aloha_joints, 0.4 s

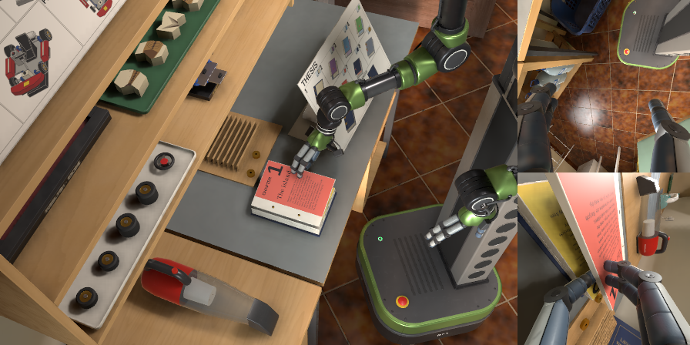R joints -11 -13 100 3 -73 -27, 484 -91 88, 67 46 -59, 45 39 81, 3, tips 0 -12 146, 12 8 144, -12 8 145. L joints 1 -51 132 0 -105 1, 136 222 118, 28 1 -96, -96 -3 -28, 126, tips 0 75 145, 12 -74 147, -12 -74 147. Torso joints 816. Base. Camera 670 799 1485, -4 -55 -84, -98 19 -8
[0.021, -0.897, 2.306, 0.003, -1.825, 0.012, 1.00, 0.000, 0.075, 0.145, 0.012, -0.074, 0.147, -0.012, -0.074, 0.147, -0.191, -0.226, 1.737, 0.056, -1.270, -0.468, 0.02, 0.000, -0.012, 0.146, 0.012, 0.008, 0.144, -0.012, 0.008, 0.145, 0.816, 0.000, 0.000, 0.000]

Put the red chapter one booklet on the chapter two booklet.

[0.021, -0.896, 2.306, 0.003, -1.826, 0.012, 1.00, 0.000, 0.075, 0.145, 0.012, -0.074, 0.147, -0.012, -0.074, 0.147, -0.201, -0.176, 1.672, 0.039, -1.345, -0.450, 0.00, 0.000, 0.019, 0.127, 0.012, -0.012, 0.134, -0.012, -0.014, 0.133, 0.816, 0.000, 0.000, 0.000]
